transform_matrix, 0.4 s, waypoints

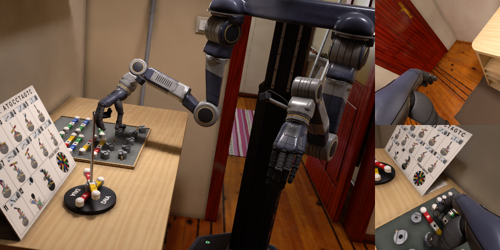R 295 -510 856, 19 19 -96, 76 -65 2, 35, tips 15 22 124, 23 72 125, 7 72 126, -10 40 66, -21 39 59. L 472 126 951, 0 0 -100, -100 0 0, 96, tips 15 12 123, 21 -106 124, 4 -106 125, -13 -107 122, -28 -104 102. Base. Camera 1460 254 1417, -87 -35 -35, -41 90 12
right matrix: 0.621 0.762 0.185 0.295 0.737 -0.648 0.194 -0.510 0.268 0.016 -0.963 0.856; gripper: 0.035; thumb: 0.015 0.022 0.124; index: 0.023 0.072 0.125; middle: 0.007 0.072 0.126; ring: -0.010 0.040 0.066; little: -0.021 0.039 0.059
left matrix: 0.000 -1.000 -0.002 0.472 -1.000 0.000 0.000 0.126 0.000 0.002 -1.000 0.951; gripper: 0.096; thumb: 0.015 0.012 0.123; index: 0.021 -0.106 0.124; middle: 0.004 -0.106 0.125; ring: -0.013 -0.107 0.122; little: -0.028 -0.104 0.102
base: 0.000 0.000 0.000

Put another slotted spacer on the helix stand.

right matrix: 0.598 0.765 0.239 0.151 0.710 -0.644 0.286 -0.570 0.372 -0.001 -0.928 0.849; gripper: 0.040; thumb: 0.015 0.020 0.124; index: 0.023 0.075 0.125; middle: 0.007 0.075 0.126
left matrix: 0.000 -1.000 -0.001 0.472 -1.000 0.000 0.000 0.125 0.000 0.001 -1.000 0.951
